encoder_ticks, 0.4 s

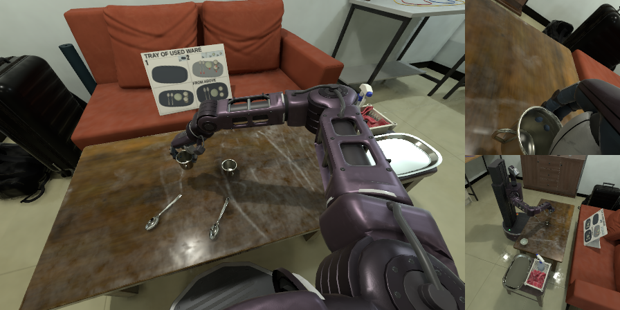R joints 91 41 -101 102 79 -43 15, 520 -44 122, 1 1 -100, 62 79 1, 42, tips 13 12 104, 20 67 105, 5 66 105, -9 36 47, -18 35 43. Torso joints 291. Base. Head -24 49. Camera 122 -34 559, 60 -27 -75, -41 -91 0
3078,2509,898,3212,2947,1562,2215,42,13,12,104,20,67,105,5,66,105,-9,36,47,-18,35,43,291,0,0,2048,1774,2602

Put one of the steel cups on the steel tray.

3043,2574,934,3214,3221,1517,1721,27,14,24,103,19,60,105,5,60,104,-9,35,47,-18,35,43,296,0,0,2048,1774,2602
